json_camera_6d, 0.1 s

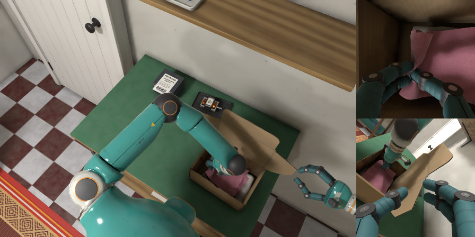R 405 189 943, -73 -41 54, 24 -90 -36, 22, tips 0 -20 145, 12 19 147, -12 20 146. L 156 201 1177, -15 20 97, 80 59 0, 0, tips 0 1 144, 12 -10 146, -12 -13 144. Base. Camera 2007, 0 -51 -86
{"right": {"position": [0.405, 0.189, 0.943], "rotation": [-0.638, 0.132, -0.759, 0.238, -0.903, -0.357], "gripper": 0.022, "thumb": [0.000, -0.020, 0.145], "index": [0.012, 0.019, 0.147], "middle": [-0.012, 0.020, 0.146]}, "left": {"position": [0.156, 0.201, 1.177], "rotation": [0.574, -0.778, 0.255, 0.804, 0.595, 0.003], "gripper": 0.000, "thumb": [0.000, 0.001, 0.144], "index": [0.012, -0.010, 0.146], "middle": [-0.012, -0.013, 0.144]}, "base": [0.000, 0.000, 0.000]}

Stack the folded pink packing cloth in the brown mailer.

{"right": {"position": [0.405, 0.189, 0.943], "rotation": [-0.638, 0.133, -0.759, 0.238, -0.903, -0.358], "gripper": 0.023, "thumb": [0.000, -0.021, 0.145], "index": [0.012, 0.019, 0.146], "middle": [-0.012, 0.020, 0.146]}, "left": {"position": [0.144, 0.203, 1.198], "rotation": [0.577, -0.778, 0.250, 0.791, 0.608, 0.064], "gripper": 0.000, "thumb": [0.000, -0.020, 0.130], "index": [0.012, 0.012, 0.136], "middle": [-0.012, -0.003, 0.139]}, "base": [0.000, 0.000, 0.000]}
